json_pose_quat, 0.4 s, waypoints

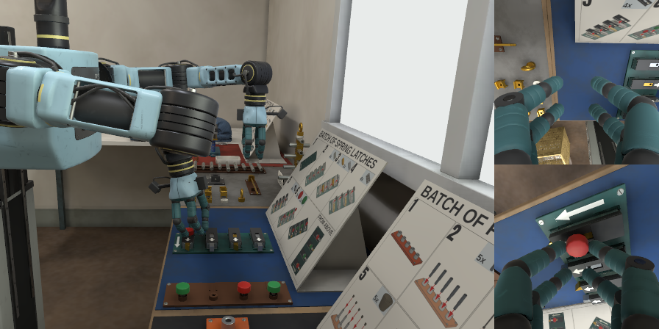R 352 -18 49, 23 -9 -97, 35 94 0, 22, tips 19 -18 131, 19 20 132, -19 14 131, -19 -14 131. L 506 197 189, 0 -1 -100, 0 -100 1, 30, tips 19 23 131, 19 -23 131, -19 -23 131, -19 23 131. Base. Camera 371 -888 419, 11 97 -24, 99 -10 4
{"right": {"position": [0.352, -0.018, 0.049], "rotation": [0.122, 0.176, 0.977, -0.022], "gripper": 0.022, "thumb": [0.019, -0.018, 0.131], "index": [0.019, 0.020, 0.132], "middle": [-0.019, 0.014, 0.131], "ring": [-0.019, -0.014, 0.131]}, "left": {"position": [0.506, 0.197, 0.189], "rotation": [0.003, 1.000, 0.002, 0.001], "gripper": 0.030, "thumb": [0.019, 0.023, 0.131], "index": [0.019, -0.023, 0.131], "middle": [-0.019, -0.023, 0.131], "ring": [-0.019, 0.023, 0.131]}, "base": [0.000, 0.000, 0.000]}

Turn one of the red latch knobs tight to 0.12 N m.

{"right": {"position": [0.345, -0.027, 0.049], "rotation": [0.107, 0.508, 0.853, -0.063], "gripper": 0.002, "thumb": [0.019, 0.012, 0.115], "index": [0.019, -0.023, 0.104], "middle": [-0.019, -0.023, 0.107], "ring": [-0.019, 0.023, 0.106]}, "left": {"rotation": [0.001, 1.000, 0.004, 0.001], "gripper": 0.031, "thumb": [0.019, 0.024, 0.131], "middle": [-0.019, -0.024, 0.131], "ring": [-0.019, 0.024, 0.131]}}
